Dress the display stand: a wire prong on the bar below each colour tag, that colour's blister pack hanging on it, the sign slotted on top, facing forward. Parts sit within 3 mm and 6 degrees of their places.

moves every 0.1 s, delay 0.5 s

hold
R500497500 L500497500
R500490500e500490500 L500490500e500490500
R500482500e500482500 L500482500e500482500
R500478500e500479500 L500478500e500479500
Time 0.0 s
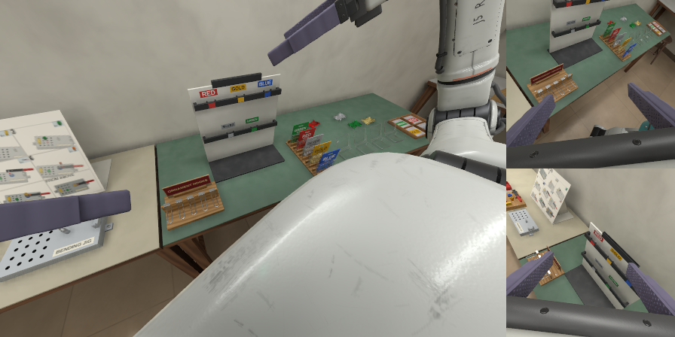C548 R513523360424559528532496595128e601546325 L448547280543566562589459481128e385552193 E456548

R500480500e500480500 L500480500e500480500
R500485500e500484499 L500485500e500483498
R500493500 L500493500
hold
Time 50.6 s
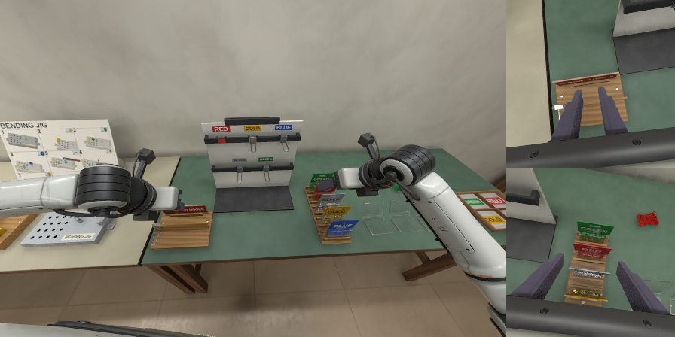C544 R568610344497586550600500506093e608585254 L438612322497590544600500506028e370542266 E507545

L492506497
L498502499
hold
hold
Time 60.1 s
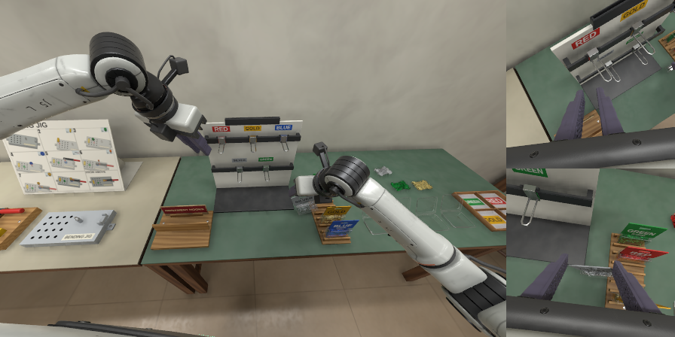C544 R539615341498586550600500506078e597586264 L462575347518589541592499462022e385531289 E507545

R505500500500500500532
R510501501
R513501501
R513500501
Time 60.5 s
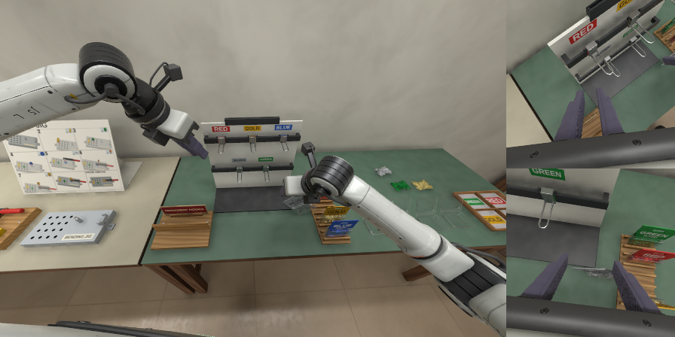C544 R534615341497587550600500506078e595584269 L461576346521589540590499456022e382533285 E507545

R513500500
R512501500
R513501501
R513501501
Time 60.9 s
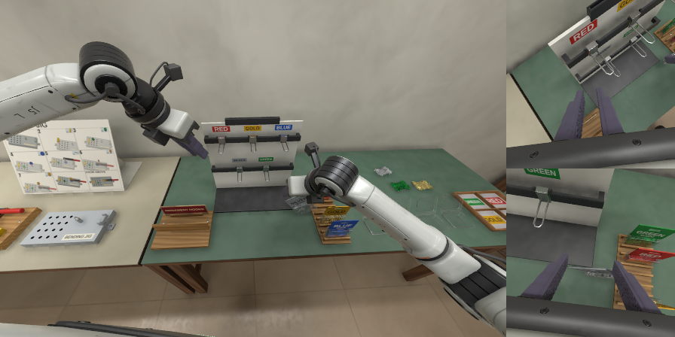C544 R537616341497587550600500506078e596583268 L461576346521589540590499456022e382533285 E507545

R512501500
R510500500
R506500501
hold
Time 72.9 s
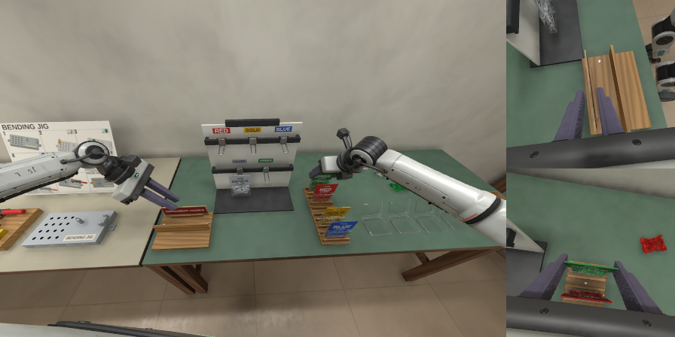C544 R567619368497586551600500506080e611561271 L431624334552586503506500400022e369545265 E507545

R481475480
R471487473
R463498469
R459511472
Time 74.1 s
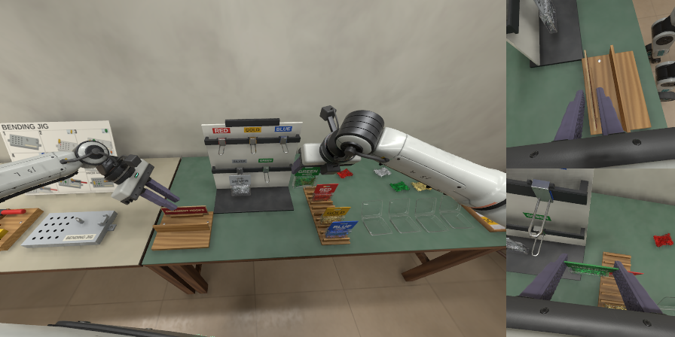C544 R541598349497586551600500505080e606555278 L431624334551586503506500400022e369545265 E507545

R480514510
R489507516
R496503515
R499500510
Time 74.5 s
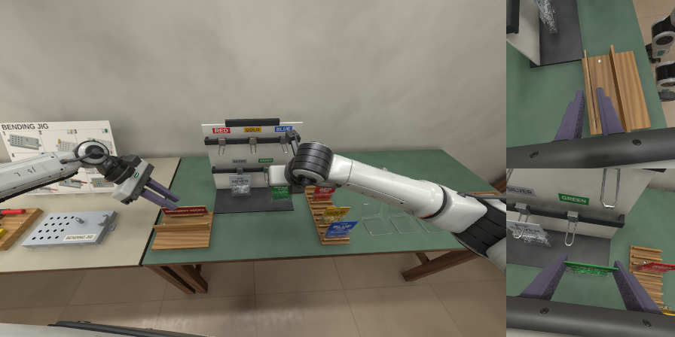C544 R522609343497586551600500506080e594562284 L431624334551586503506500400022e370545265 E507545

hold
hold
hold
R500505505
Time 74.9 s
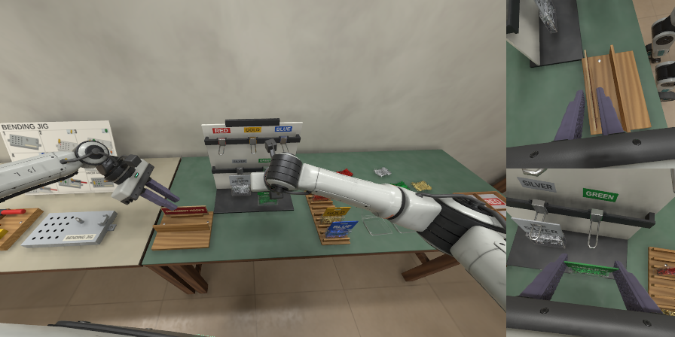C544 R512615345497586551600500506080e584565287 L431624334551586503506500400022e370545265 E507545

R500509510
R499507513
R499503515
R499500517
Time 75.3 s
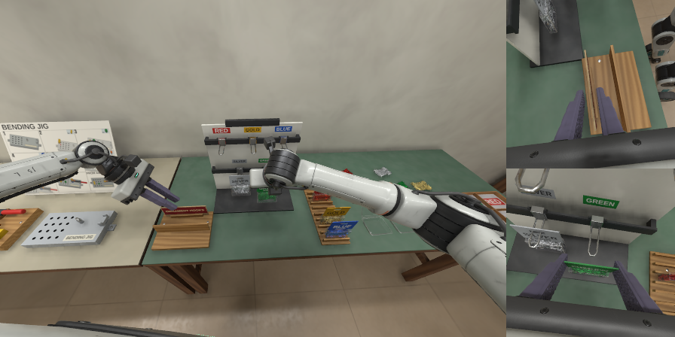C544 R512616348497586551600500506080e584565287 L431624334552586503506500400022e370545265 E507545

R499500517
R499501514
R500503511
R500502506
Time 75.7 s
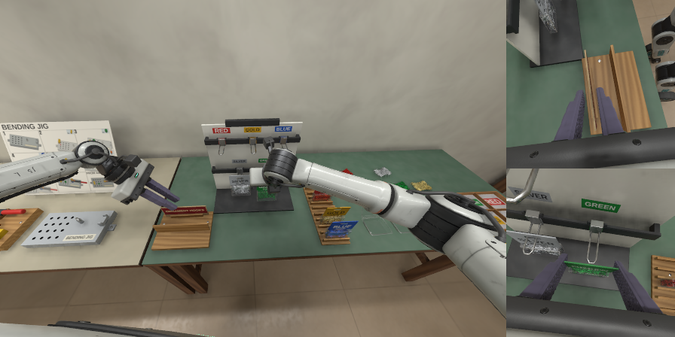C544 R512618352497586551600500506080e582565287 L431624334551586503506500400022e369545265 E507545

hold
R500500500
hold
R500500500500501500507
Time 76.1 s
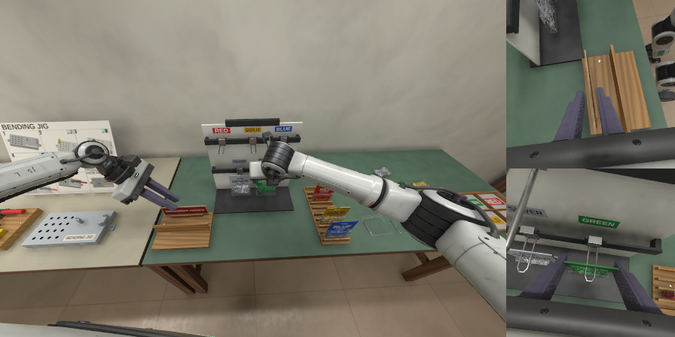C544 R511619359497586551600500506080e579564289 L431624334551586503506500400022e370545265 E507545

hold
hold
hold
hold
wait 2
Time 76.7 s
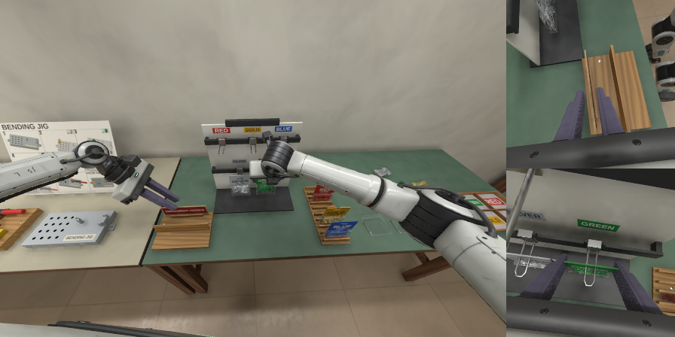C544 R511619361497586551600500506080e578564289 L431624334552586503506500400022e369545265 E507545

hold
R501496493500500500506
R501491485
R502487477
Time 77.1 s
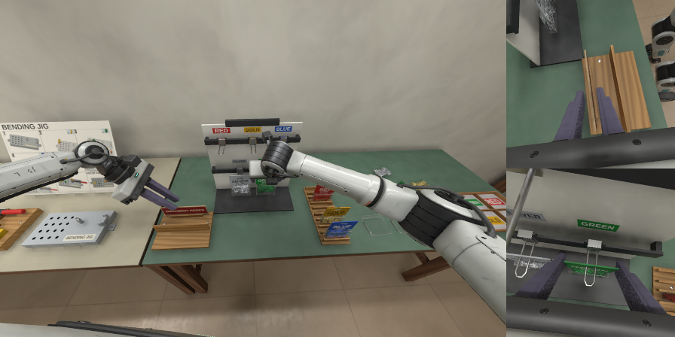C544 R511619361497586551600500505087e578565289 L431624334552586503506500400022e370545265 E507545

R505486472
R513488470
R522492469499500500500
R532497468498500500500
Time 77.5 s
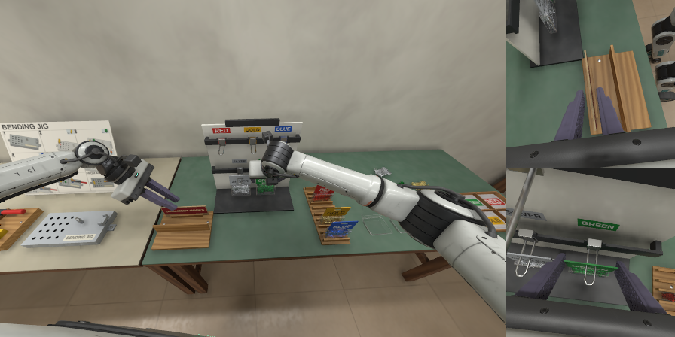C544 R511619360497586551600500505087e579564289 L431624334552586503506500400022e370545265 E507545

R539501468e540495479
R542503469498500499500e542495474
R543503470498500499500
R545503472497500500500
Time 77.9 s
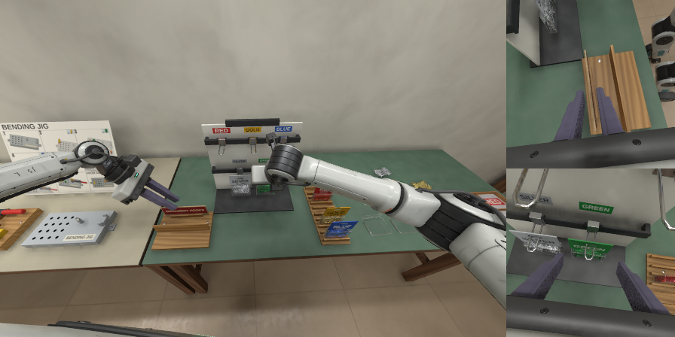C544 R514613348497585552600500506093e586564287 L431624334552586503506500400022e370545265 E507545

R547502475
R548502479498500500500
R547503481498500499500
R546502485498500499500
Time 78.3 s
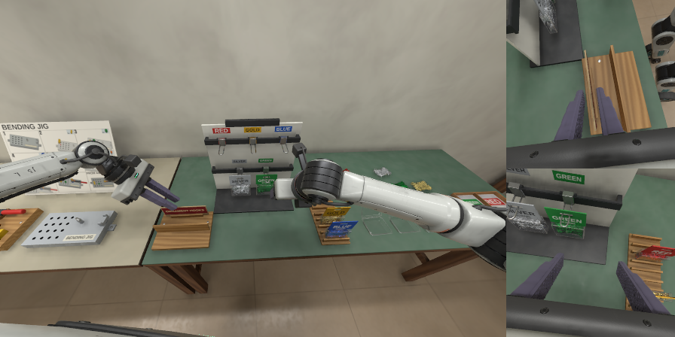C544 R530612335497586551600500506093e603563278 L431624334552586503506500400022e369545265 E507545

R542502487
R531501491499500500500
R520501495
R510501498
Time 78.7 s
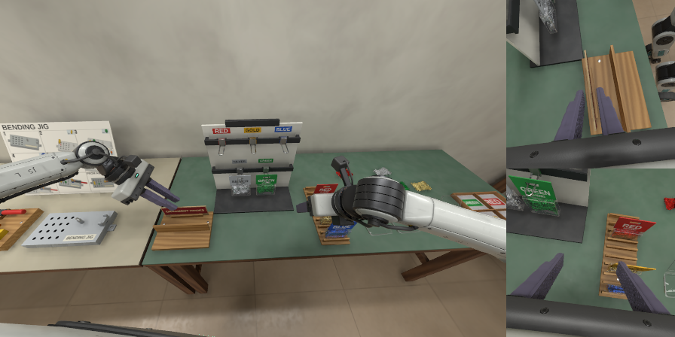C544 R550614324497588548600501506093e620560261 L431624334552586503506500400022e370545265 E507545

hold
hold
hold
R500507500
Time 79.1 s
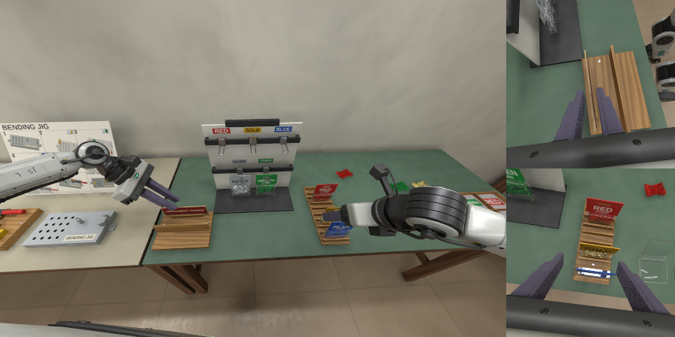C544 R567614319497588547600500506093e631553244 L431624334552586503506500400022e369545265 E507545

R500515500
R500521500
R500523499e499504501
R500520499
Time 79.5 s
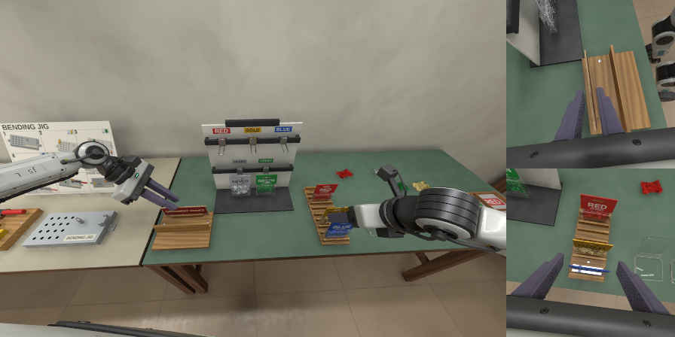C544 R570614318497589546600500506093e632552242 L431624334552586503506500400022e370545265 E507545

R500515500
R500508500
hold
hold
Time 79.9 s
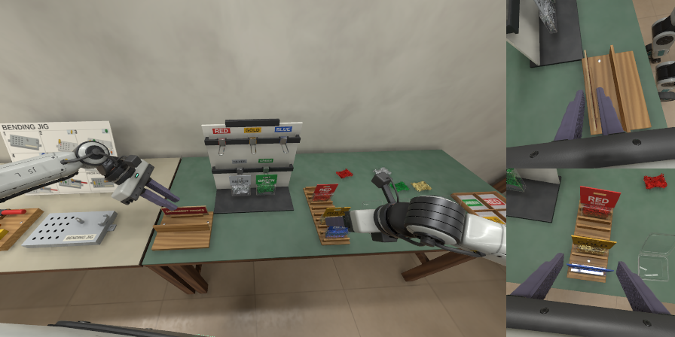C544 R570621318497589546600500506093e631554241 L431624334552586503506500400022e370545265 E507545

R500500500500500500485
hold
hold
hold
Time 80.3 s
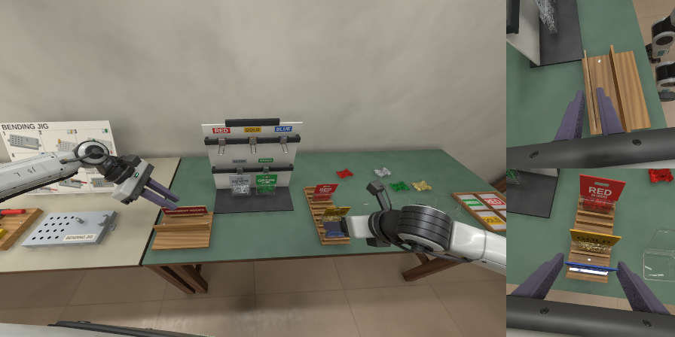C544 R570626318497589546600500506093e631555242 L431624334552586503506500400022e369545265 E507545

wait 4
R500491500
R499482500
R494473499
R486467498
R474466497
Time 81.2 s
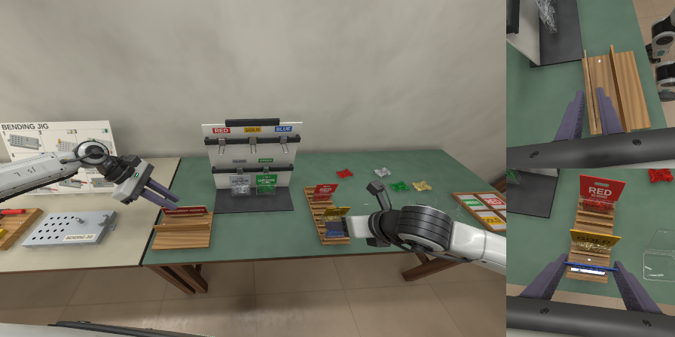C544 R570626318497589546600500506080e631555242 L431624334552586503506500400022e369545265 E507545

R463468498
R459470501
R458471506
R460472516e468498549
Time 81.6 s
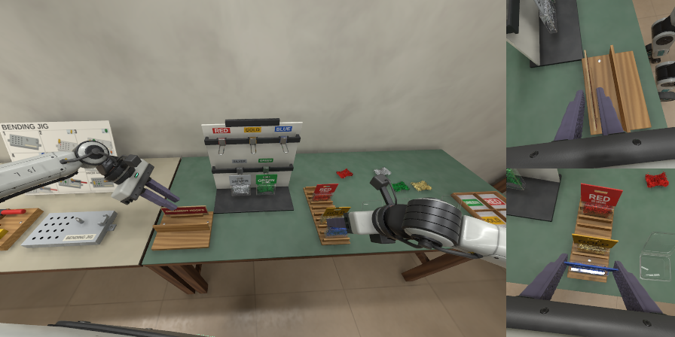C544 R569619318497588547600500506080e631553242 L431624334551586503506500400022e369545265 E507545

R463474525e466492546
R466477532
R468478535
R469479537
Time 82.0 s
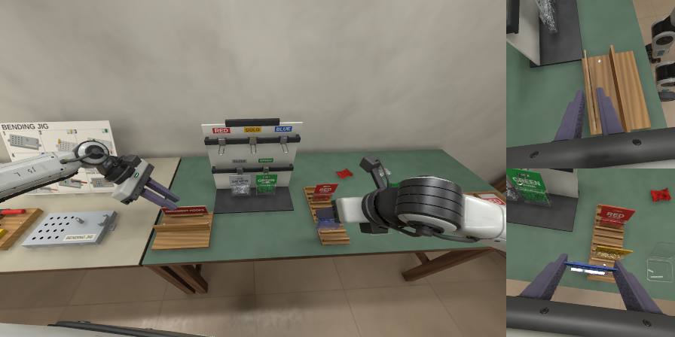C544 R555605317497589546600500506080e625554256 L431624334551586503506500400022e370545265 E507545

R471481536
R478485535
R486490532
R494495526
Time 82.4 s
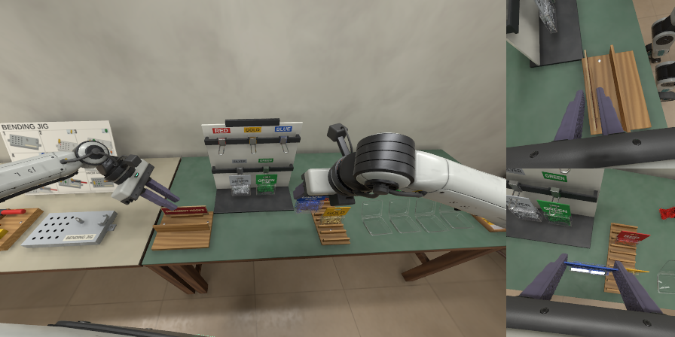C544 R538594326498589546600500506080e610552276 L431624334551586503506500400022e370545265 E507545

R498499520
R500500511
hold
hold
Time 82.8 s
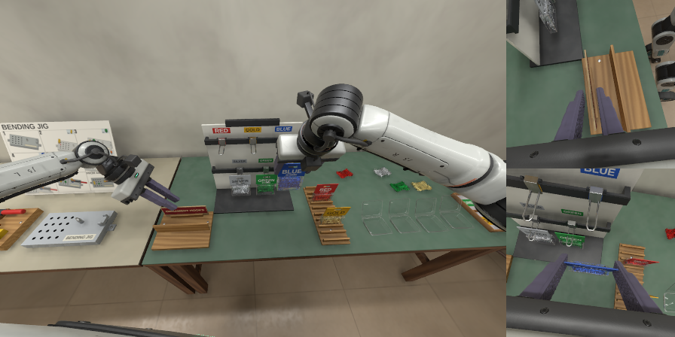C544 R527586340498589546600500506080e596547287 L431624334551586503506500400022e370545265 E507545

R500500500
hold
R500500505
R500500510
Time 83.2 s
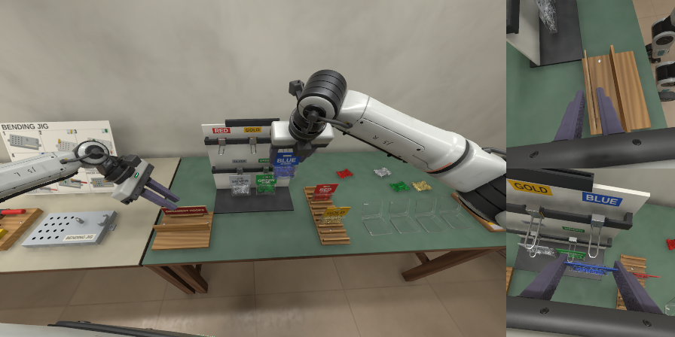C544 R524585350497589546600500506080e592546290 L431624334551586503506500400022e370545265 E507545

R499500513
R499500514
R499500514
R499501514
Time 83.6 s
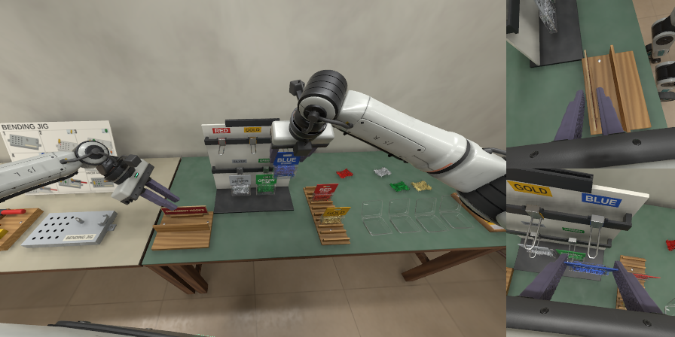C544 R524585351497589546600500506080e592546290 L431624334552586503506500400022e370545265 E507545

R499502512
R500502509
hold
R500500501
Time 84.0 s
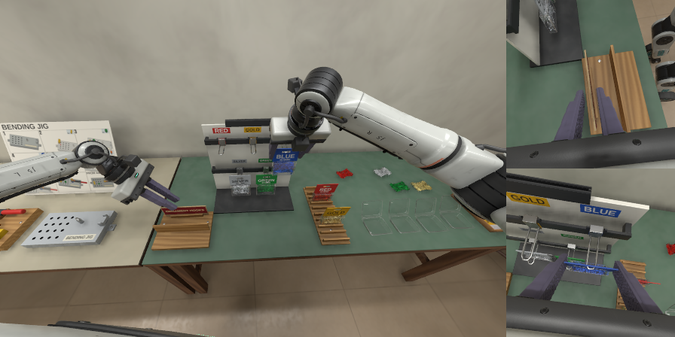C544 R524585356497589546600500506080e590546291 L431624334551586503506500400022e370545265 E507545

hold
hold
R500501500500500500507
hold
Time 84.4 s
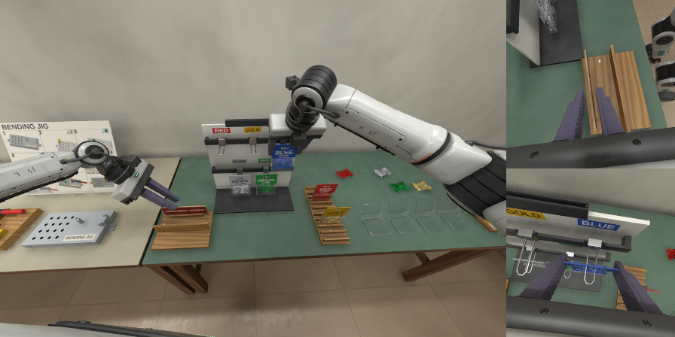C544 R524585361497589546600500506080e587545292 L431624334551586503506500400022e370545265 E507545

R500500500
hold
hold
hold
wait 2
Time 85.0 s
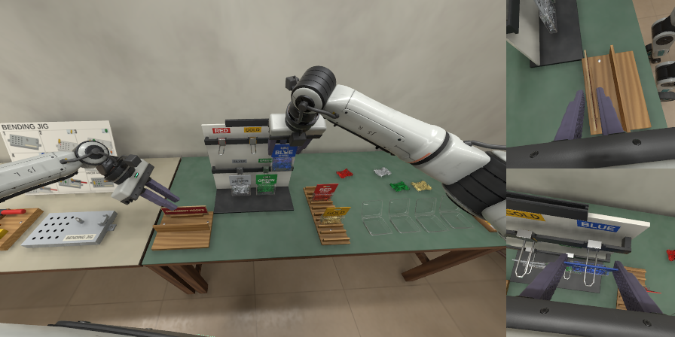C544 R524586361497589546600500506080e587545292 L431624334552586503506500400022e370545265 E507545

R500495492500500500506
R501490483
R504487475
R507489471
R516500473
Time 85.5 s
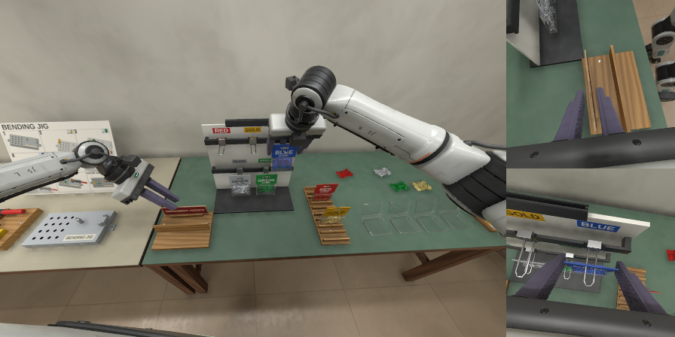C544 R524586361497589546600500506087e587545292 L431624334552586503506500400022e370545265 E507545

R525513478
R534525481
R539530482500500500500
R540533483
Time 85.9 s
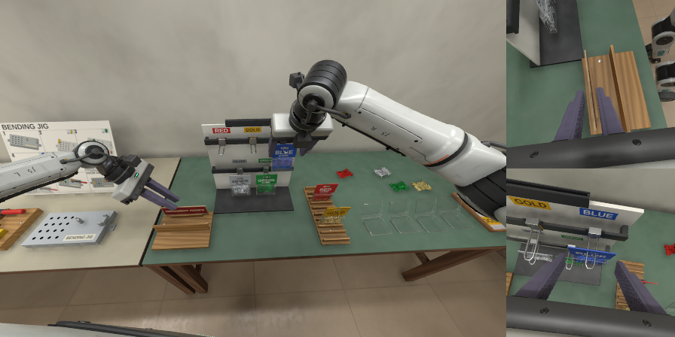C544 R525581353497588547600500506093e590544291 L431624334552586503506500400022e370545265 E507545

R540533483
R541533483500500500500
R540532483501500500500
R538531484
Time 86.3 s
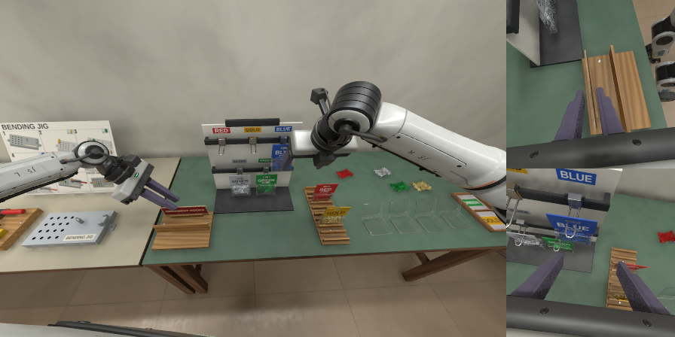C544 R537588344497588547600500506093e602548283 L431624334552586503506500400022e370545265 E507545

R535528485
R527521489
R517514493
R508507497
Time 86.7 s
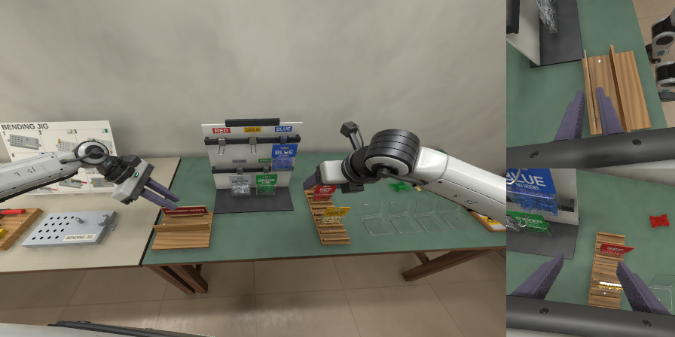C544 R552601337497588547600500506093e618554267 L431624334552586503506500400022e370545265 E507545

hold
hold
hold
R500506500
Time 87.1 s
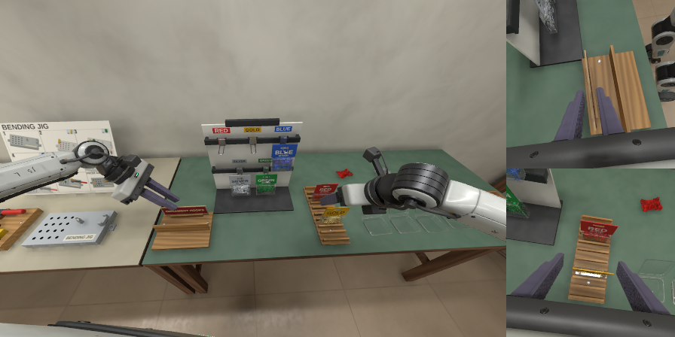C544 R568613331497588548600500506093e627555251 L431624334552586503506500400022e369545265 E507545

R500514500e499502500
R500521500e499503500
R500523500
R500521500
R500515500
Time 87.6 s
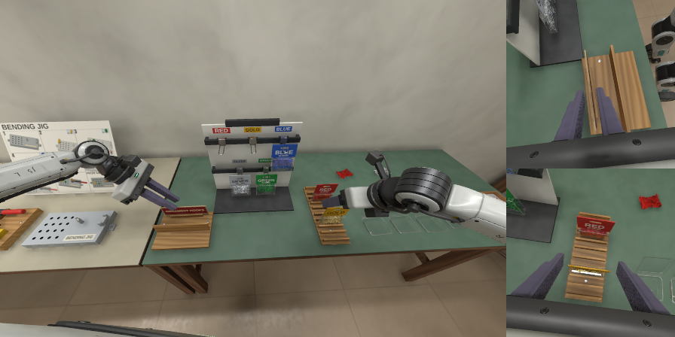C544 R569614330497588548600500506093e628555249 L431624334552586503506500400022e369545265 E507545

R500508500
hold
hold
hold
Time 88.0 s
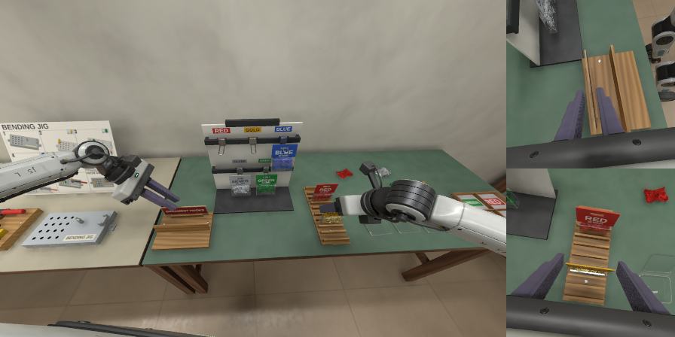C544 R569622330497588548600500506093e628557249 L431624334552586503506500400022e370545265 E507545

R501499500500501500485
hold
R500500500
hold
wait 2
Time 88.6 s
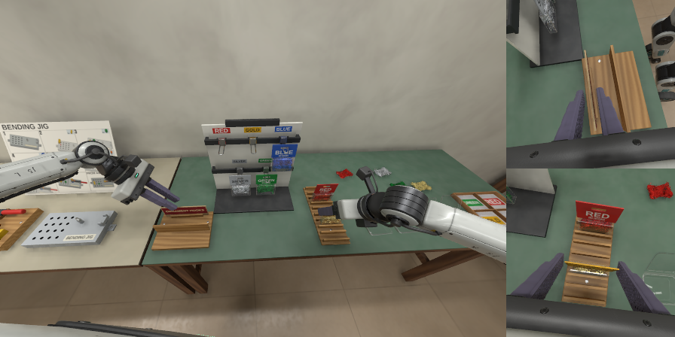C544 R569626330497588548600500506093e627558249 L431624334552586503506500400022e370545265 E507545

hold
hold
R500491500
R499481500
